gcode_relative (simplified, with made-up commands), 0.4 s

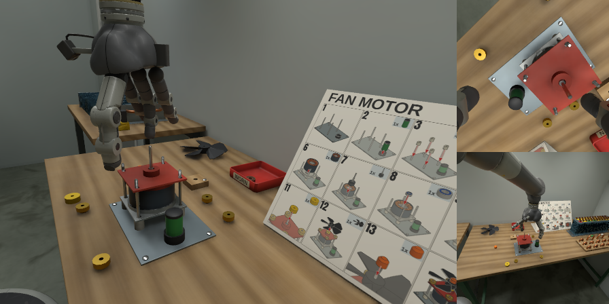R 404 -437 976, 3 2 -100, 76 64 3, 116, tips 0 -73 176, 30 121 160, 0 66 178, -30 121 161. Camera 223 -852 1111, 66 67 -33, 73 -69 5

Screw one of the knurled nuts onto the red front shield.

G91 G1 X-25.9 Y-18.1 Z-22.3 A0.1 B-0.2 C-30.3 S86.1
M100 (thumb) 0.0 9.6 -0.2
M100 (middle) 0.0 -13.8 0.2
